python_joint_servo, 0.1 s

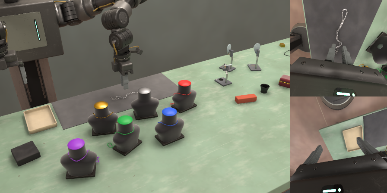R joints 143 3 -134 114 -34 35 -163, 449 -82 153, 0 0 -100, 0 100 0, 110. L joints 120 45 -125 108 -72 16 58, 500 362 60, 0 0 -100, 100 0 0, 21. Torso joints 643. Camera 1556 20 684, -79 32 -53, 40 92 -3
right.servo_j([2.496, 0.055, -2.346, 1.992, -0.595, 0.603, -2.841])
right.gripper.move(0.110)
left.servo_j([2.100, 0.793, -2.184, 1.878, -1.252, 0.281, 1.016])
left.gripper.move(0.021)
torso.move(0.643)

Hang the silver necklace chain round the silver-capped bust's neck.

left.servo_j([2.121, 0.824, -2.197, 1.848, -1.277, 0.295, 0.950])
